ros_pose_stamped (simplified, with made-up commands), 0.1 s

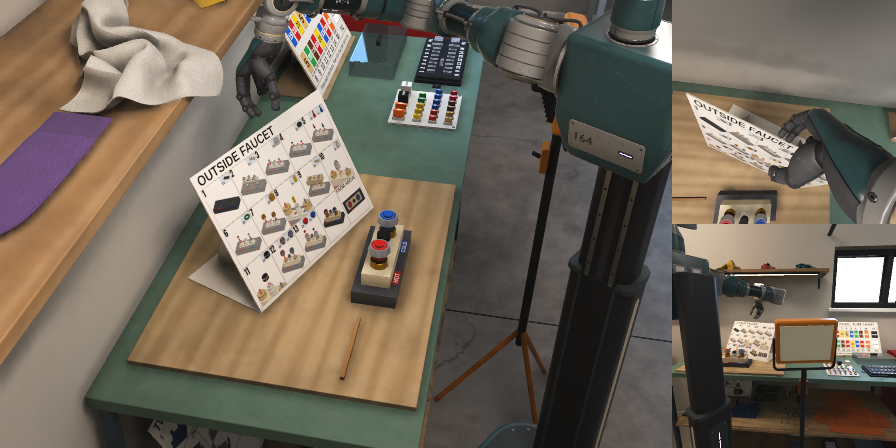R 283 -613 333, 15 52 -84, 14 -86 -50, 47, tips 15 16 125, 24 78 125, 6 78 125, -10 40 66, -21 39 59. Base. Camera 1252 491 1152, -58 -55 -60, -68 73 0
pose: {position: {x: 0.2835, y: -0.6126, z: 0.3327}, orientation: {x: -0.959, y: -0.046, z: -0.093, w: 0.265}}
gripper: {position: 0.0465}
thumb: {thumb_x: 0.0154, thumb_y: 0.0161, thumb_z: 0.1245}
index: {index_x: 0.0239, index_y: 0.0775, index_z: 0.1254}
middle: {middle_x: 0.0059, middle_y: 0.0778, middle_z: 0.1251}
ring: {ring_x: -0.0099, ring_y: 0.0399, ring_z: 0.0660}
little: {little_x: -0.0212, little_y: 0.0390, little_z: 0.0595}
base: {forward: 0.0000, left: 0.0000, turn_left: 0.000}

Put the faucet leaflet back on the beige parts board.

pose: {position: {x: 0.2710, y: -0.5878, z: 0.3330}, orientation: {x: -0.959, y: -0.046, z: -0.093, w: 0.265}}
gripper: {position: 0.0690}
thumb: {thumb_x: 0.0154, thumb_y: 0.0032, thumb_z: 0.1246}
index: {index_x: 0.0239, index_y: 0.0905, index_z: 0.1255}
middle: {middle_x: 0.0059, middle_y: 0.0906, middle_z: 0.1251}
ring: {ring_x: -0.0100, ring_y: 0.0401, ring_z: 0.0653}
little: {little_x: -0.0210, little_y: 0.0390, little_z: 0.0594}
